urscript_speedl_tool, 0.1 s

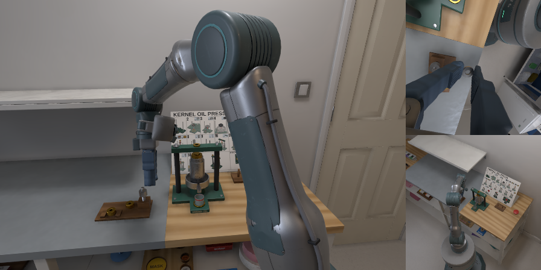R -164 358 560, 2 96 -29, 8 -29 -95, 21. Base. Camera 515, 0 35 94, 100 1 0

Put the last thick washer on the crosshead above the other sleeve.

speedl(in_tool([0.212, -0.059, -0.174, 0.00, 0.00, 0.00]), a=5)
rq_move(197)
set_base([0.000, 0.000, 0.00])
